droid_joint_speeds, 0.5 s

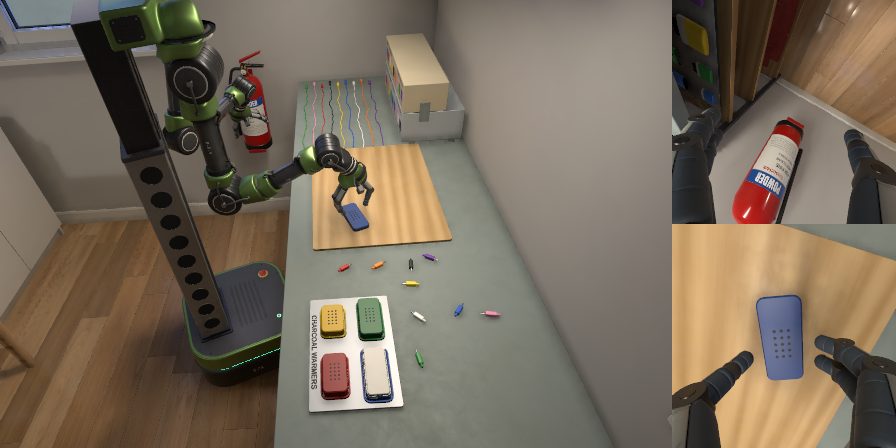R joints 22 -7 126 14 -82 161, 438 -337 926, 0 0 -100, -100 0 0, 65, tips 0 -42 145, 12 40 146, -12 40 146. L joints 33 -23 128 -28 -111 -35, 282 428 865, 33 34 -88, -94 6 -33, 126, tips 0 75 145, 12 -74 147, -12 -74 147. Torso joints 651. Base. Camera 21 -1331 1813, 25 70 -67, 92 -38 -6

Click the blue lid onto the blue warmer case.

[-0.02, -0.05, -0.08, -0.02, 0.15, -0.01, 0.48, 0.000, 0.000, 0.000, 0.000, 0.000, 0.000, 0.000, 0.000, 0.000, 0.00, 0.00, 0.00, 0.00, 0.00, 0.00, 0.00, 0.000, 0.000, 0.000, 0.000, 0.000, 0.000, 0.000, 0.000, 0.000, 0.000, 0.000, 0.000, 0.000]
